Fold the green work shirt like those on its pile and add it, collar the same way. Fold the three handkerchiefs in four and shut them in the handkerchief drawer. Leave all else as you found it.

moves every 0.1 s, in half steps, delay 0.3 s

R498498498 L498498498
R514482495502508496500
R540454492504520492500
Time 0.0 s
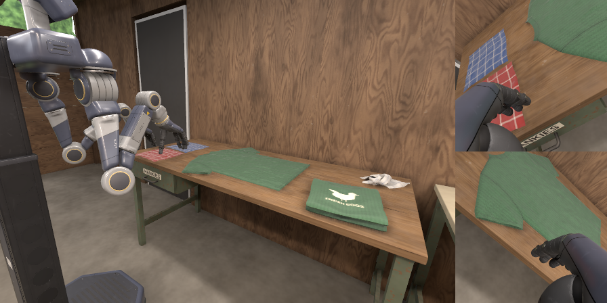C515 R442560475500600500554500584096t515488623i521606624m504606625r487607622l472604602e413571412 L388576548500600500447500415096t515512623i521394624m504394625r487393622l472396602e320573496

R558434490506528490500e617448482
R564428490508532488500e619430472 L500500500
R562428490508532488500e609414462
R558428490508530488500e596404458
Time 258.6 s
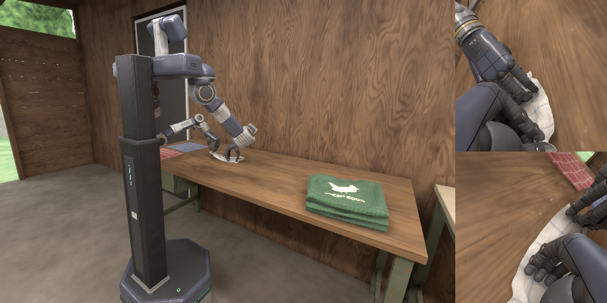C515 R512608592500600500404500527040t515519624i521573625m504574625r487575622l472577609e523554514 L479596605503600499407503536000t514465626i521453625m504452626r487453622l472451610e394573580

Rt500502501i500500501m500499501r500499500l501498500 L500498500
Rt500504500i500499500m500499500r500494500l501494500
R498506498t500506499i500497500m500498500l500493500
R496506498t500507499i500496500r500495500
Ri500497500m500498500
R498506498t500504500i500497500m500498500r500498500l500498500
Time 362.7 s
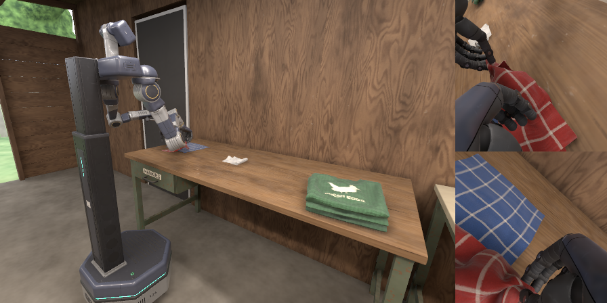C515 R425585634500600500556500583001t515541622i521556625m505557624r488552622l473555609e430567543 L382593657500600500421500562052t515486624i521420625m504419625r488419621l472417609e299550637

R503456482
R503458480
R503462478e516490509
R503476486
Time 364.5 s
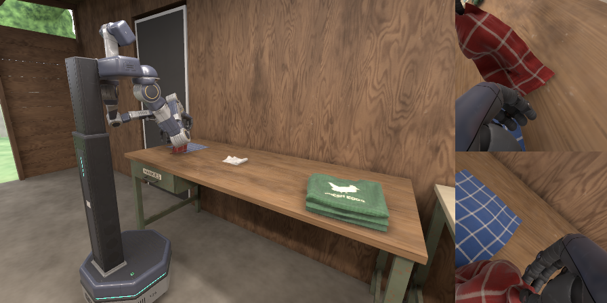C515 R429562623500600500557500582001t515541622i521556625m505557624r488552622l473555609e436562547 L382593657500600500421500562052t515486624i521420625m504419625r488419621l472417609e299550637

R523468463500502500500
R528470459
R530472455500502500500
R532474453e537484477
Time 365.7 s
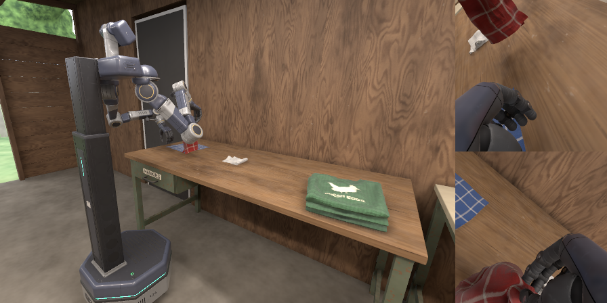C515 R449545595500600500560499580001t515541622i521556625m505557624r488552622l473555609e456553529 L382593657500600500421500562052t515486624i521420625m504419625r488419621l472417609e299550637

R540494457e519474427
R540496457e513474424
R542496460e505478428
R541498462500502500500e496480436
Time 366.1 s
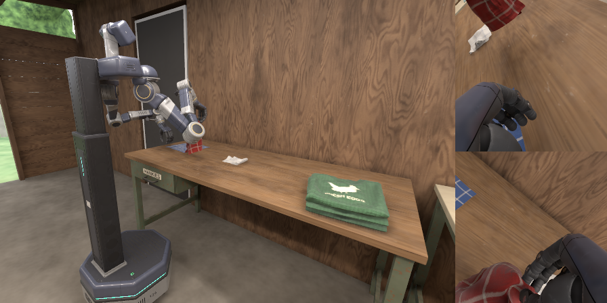C515 R458543585500600500561499579001t515541622i521556625m505557624r488552622l473555609e460549513 L382593657500600500421500562052t515486624i521420625m504419625r488419621l472417609e299550637

R541500464e492484440
R537500465e488492454
R523500479
R506498492
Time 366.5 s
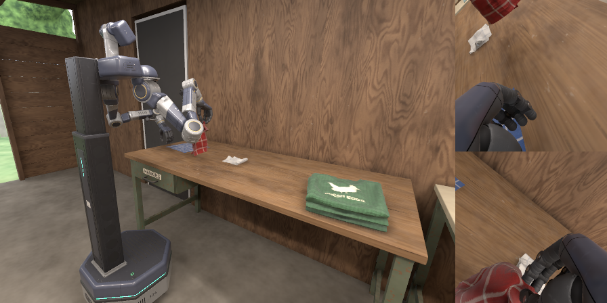C515 R468543577500600500562500579001t515541622i521556625m505557624r488552622l473555609e460544498 L382593657500600500421500562052t515486624i521420625m504419625r488419621l472417609e299550637

hold
hold
hold
hold
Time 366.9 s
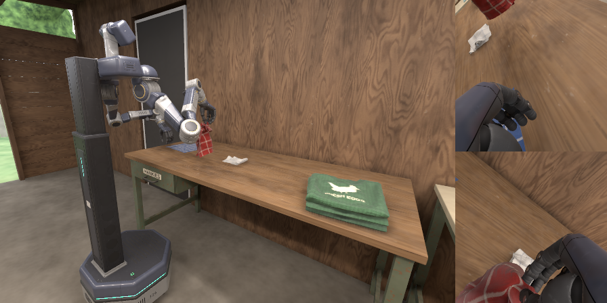C515 R471543574500600500562500579001t515541622i521556625m505557624r488552622l473555609e458544495 L383593657500600500421500562052t515486624i521420625m504419625r488419621l472417609e299550637

hold
R498500500
hold
hold
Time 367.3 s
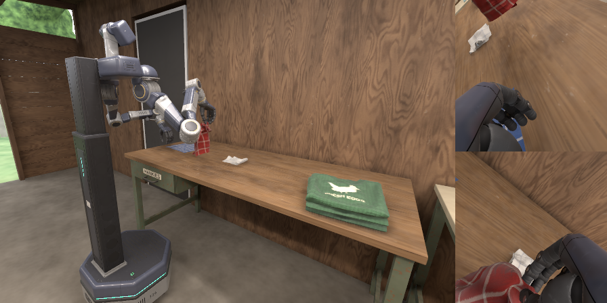C515 R471543574500600500562499579001t515541622i521556625m505557624r488552622l473555609e459544495 L383593657500600500421500562052t515486624i521420625m504419625r488419621l472417609e299550637

hold
R498498498
hold
hold
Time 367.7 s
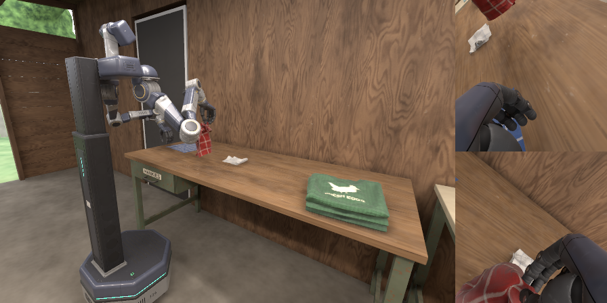C515 R471543574500600500562500579001t515541622i521556625m505557624r488552622l473555609e459544495 L383593657500600500421500562052t515486624i521420625m504419625r488419621l472417609e299550637

hold
hold
hold
hold
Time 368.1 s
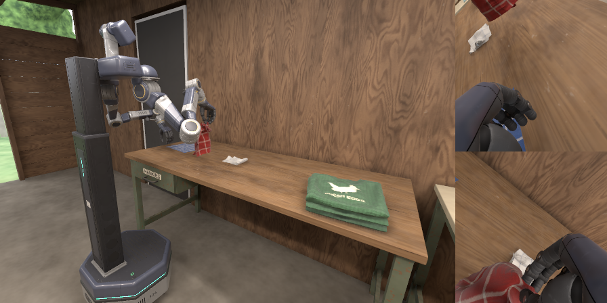C515 R471543574500600500562499579001t515541622i521556625m505557624r488552622l473555609e459544495 L382593657500600500421500562052t515486624i521420625m504419625r488419621l472417609e299550637

hold
hold
hold
hold
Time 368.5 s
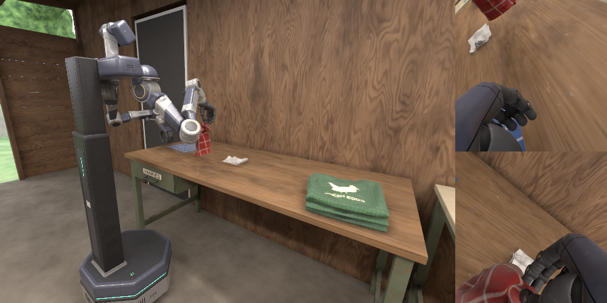C515 R471543574500600500562499579001t515541622i521556625m505557624r488552622l473555609e459544495 L382593657500600500421500562052t515486624i521420625m504419625r488419621l472417609e299550637

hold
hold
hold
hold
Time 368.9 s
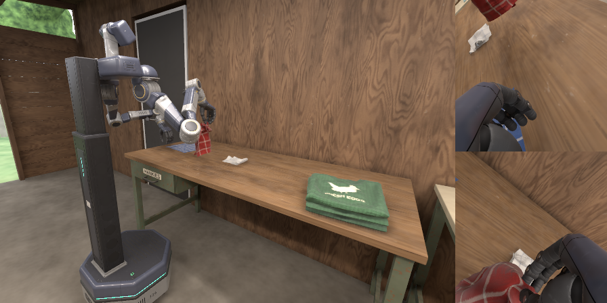C515 R471543574500600500562499579001t515541622i521556625m505557624r488552622l473555609e459544495 L382593657500600500421500562052t515486624i521420625m504419625r488419621l472417609e299550637

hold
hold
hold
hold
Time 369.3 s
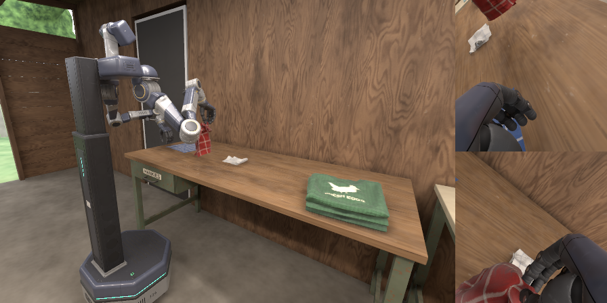C515 R471543574500600500562500579001t515541622i521556625m505557624r488552622l473555609e459544495 L383593657500600500421500562052t515486624i521420625m504419625r488419621l472417609e299550637

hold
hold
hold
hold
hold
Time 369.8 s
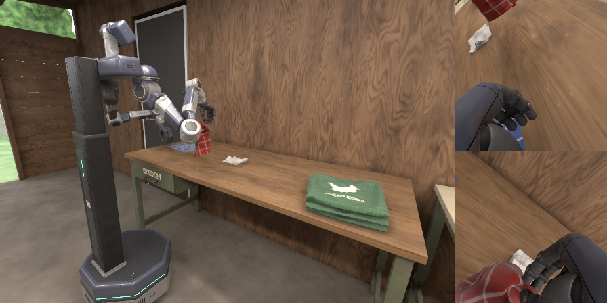C515 R471543574500600500562499579001t515541622i521556625m505557624r488552622l473555609e459544495 L382593657500600500421500562052t515486624i521420625m504419625r488419621l472417609e299550637

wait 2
R494504502
R492512504
R490514504
R490514504
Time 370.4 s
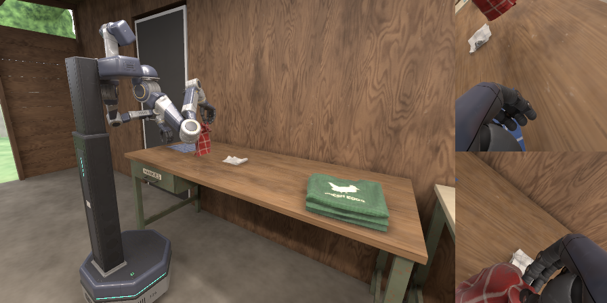C515 R470543574500600500562500579001t515541622i521556625m505557624r488552622l473555609e458545496 L383593657500600500421500562052t515486624i521420625m504419625r488419621l472417609e299550637

R490514506
R490514506
R488514506
R486514507
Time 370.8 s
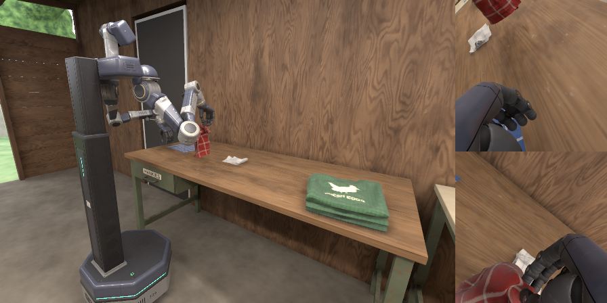C515 R469547576500600500562499579001t515541622i521556625m505557624r488552622l473555609e456547496 L382593657500600500421500562052t515486624i521420625m504419625r488419621l472417609e299550637

R486514509
R486514509
R482516509
R482516511
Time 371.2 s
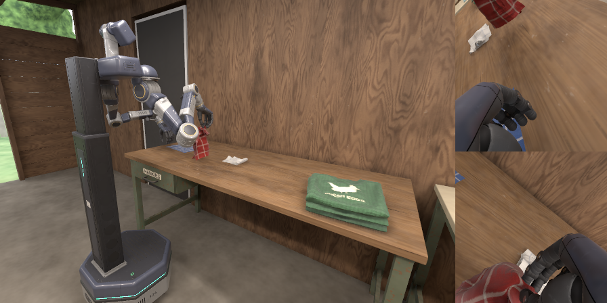C515 R466550578500600500562499579001t515541622i521556625m505557624r488552622l473555609e455549497 L382593657500600500421500562052t515486624i521420625m504419625r488419621l472417609e299550637

R481516513
R479516513
R477518513e498506508
R477518513
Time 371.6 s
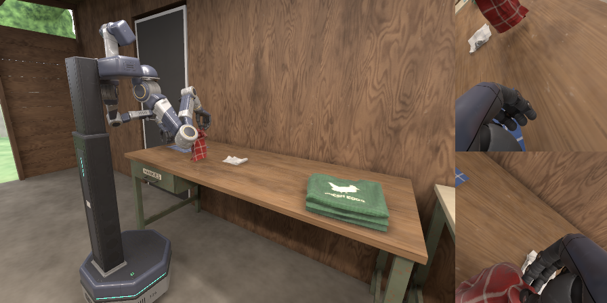C515 R462555581500600500562500579001t515541622i521556625m505557624r488552622l473555609e453552499 L382593657500600500421500562052t515486624i521420625m504419625r488419621l472417609e299550637

R477518515
R477518515
R477518515
R477518515
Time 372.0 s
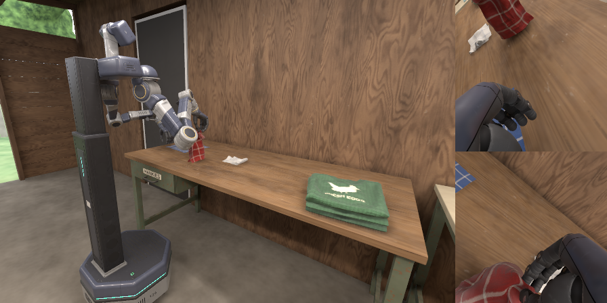C515 R457559585500600500562500579001t515541622i521556625m505557624r488552622l473555609e452554501 L382593657500600500421500562052t515486624i521420625m504419625r488419621l472417609e299550637

R477518515
R477518515
R475520515
R475520515
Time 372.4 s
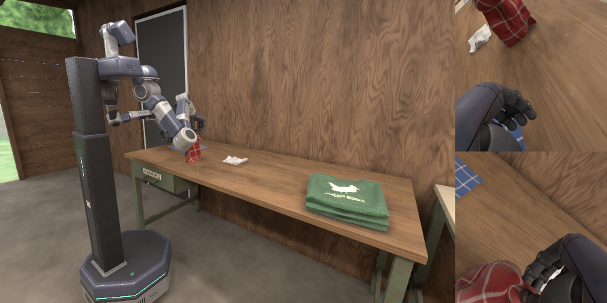C515 R453563588500600500562500579001t515541622i521556625m505557624r488552622l473555609e451556504 L382593657500600500421500562052t515486624i521420625m504419625r488419621l472417609e299550637

R475518515e499504514
R475518517e499502514
R477518515
R477518515
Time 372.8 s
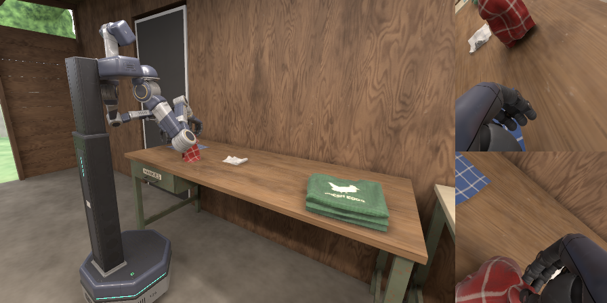C515 R448567592500600500562500579001t515541622i521556625m505557624r488552622l473555609e449558507 L382593657500600500421500562052t515486624i521420625m504419625r488419621l472417609e299550637

R477520515
R477520515
R477518515
R477518515
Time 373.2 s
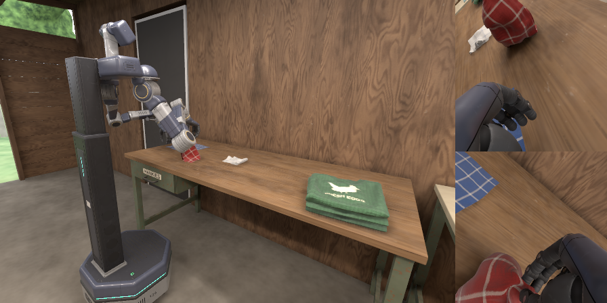C515 R443571596500600500562500579001t515541622i521556625m505557624r488552622l473555609e448559510 L382593657500600500421500562052t515486624i521420625m504419625r488419621l472417609e299550637

R477518515
R477518513
R479518513
R479518513e499502516
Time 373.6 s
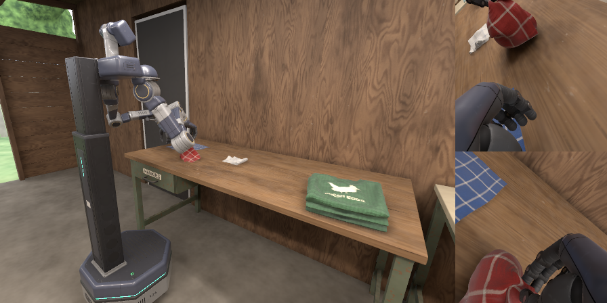C515 R438576600500600500562500579001t515541622i521556625m505557624r488552622l473555609e446561513 L382593657500600500421500562052t515486624i521420625m504419625r488419621l472417609e299550637

R479518513
R479518513
R479518513
R482516511
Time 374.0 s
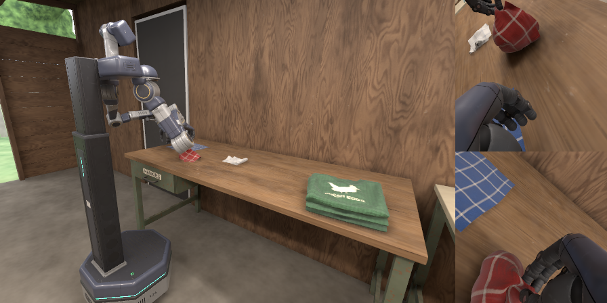C515 R434580603501600500562500579001t515541622i521556625m505557624r488552622l473555609e445562516 L382593657500600500421500562052t515486624i521420625m504419625r488419621l472417609e299550637

R488510506
hold
hold
R500498498
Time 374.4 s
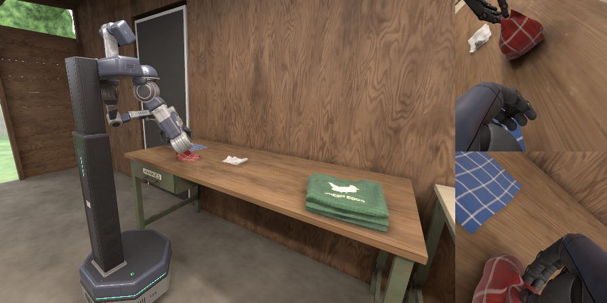C515 R430583606501600500562500579001t515541622i521556625m505557624r488552622l473555609e444563519 L382593657500600500421500562052t515486624i521420625m504419625r488419621l472417609e299550637

R500500498
R506504494500498500500
R514510491500496500500
R518514489500494500500
R520514489500494500500
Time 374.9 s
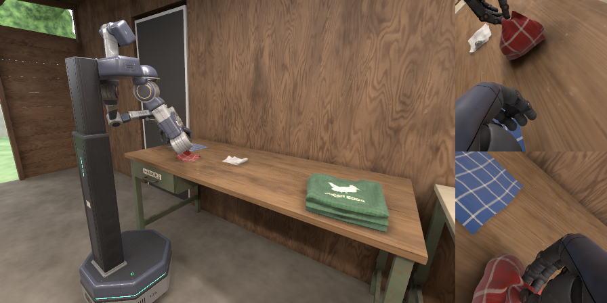C515 R431584605500600500561500579001t515541622i521556625m505557624r488552622l473555609e444564518 L382593657500600500421500562052t515486624i521420625m504419625r488419621l472417609e299550637

R518514491500496500500
R518516491500494500500
R518516491500494500500
R518516491500494500500
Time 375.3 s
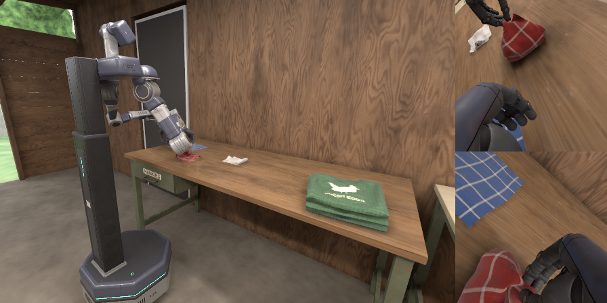C515 R435587604500600500558500581001t515541622i521556625m505557624r488552622l473555609e444563512 L382593657500600500421500562052t515486624i521420625m504419625r488419621l472417609e299550637

R516518491500492500500
R516520491502492500500
R514520493502494500500
R514520493500494500500
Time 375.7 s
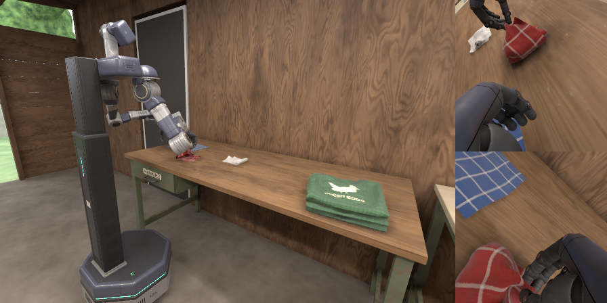C515 R439591602500600500554500584001t515541622i521556625m505557624r488552622l473555609e445561506 L382593657500600500421500562052t515486624i521420625m504419625r488419621l472417609e299550637

R514520493500494500500
R512520492500494500500
R512518494500494500500
R510518494
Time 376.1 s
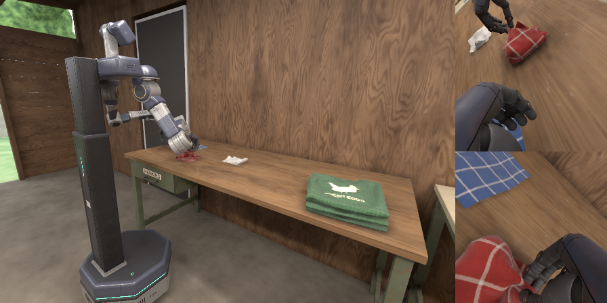C515 R442596601500600500549500587001t515541622i521556625m505557624r488552622l473555609e446559501 L382593657500600500421500562052t515486624i521420625m504419625r488419621l472417609e299550637

R508520494500496500500
R508520496500496500500
R506518496500496500500
R506518496
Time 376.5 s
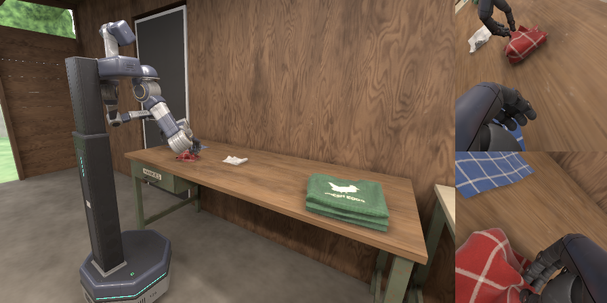C515 R445601600500600500546500589001t515541622i521556625m505557624r488552622l473555609e446558499 L382593657500600500421500562052t515486624i521420625m504419625r488419621l472417609e299550637

hold
R500502498
hold
hold
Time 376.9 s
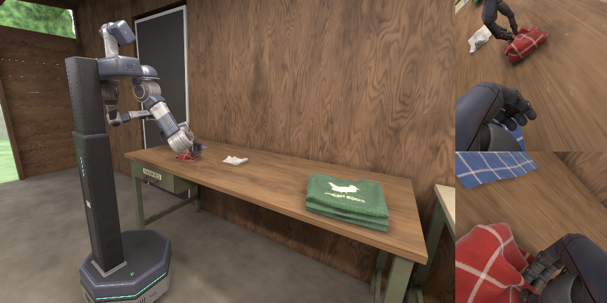C515 R446604599500600500544500590001t515541622i521556625m505557624r488552622l473555609e447557498 L382593657500600500421500562052t515486624i521420625m504419625r488419621l472417609e299550637

R498488504
R498476508e513494515
R500474510
R500474512
R501476514
